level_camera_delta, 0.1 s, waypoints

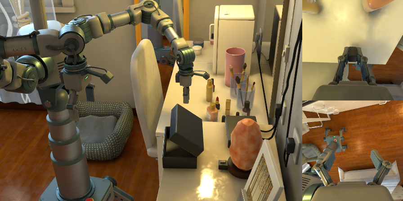R -228 567 920, 0 100 0, -30 0 -95, 96. L 118 891 1507, 1 100 0, -17 0 -99, 20. Base. Camera 1729, -3 51 86, 100 5 0

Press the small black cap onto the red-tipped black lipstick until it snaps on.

R500500500500500500500 L562454504500482501480 B500501500
